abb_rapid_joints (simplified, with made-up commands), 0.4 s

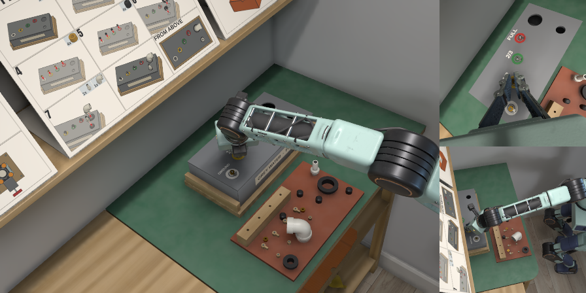R joints -55 47 -37 68 0 53 57, 660 290 922, 48 -22 -85, -41 -91 1, 10. Torso joints 229. Base. Camera -160 704 1871, 64 -28 -71, -49 -87 -10
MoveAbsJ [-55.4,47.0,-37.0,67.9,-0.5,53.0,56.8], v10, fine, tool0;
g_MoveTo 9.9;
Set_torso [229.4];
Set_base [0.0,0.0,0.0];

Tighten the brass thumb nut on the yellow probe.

MoveAbsJ [-52.7,40.8,-31.7,76.8,-1.5,42.3,42.9], v100, fine, tool0;
g_MoveTo 24.9;
Set_base [-0.1,0.0,0.0];
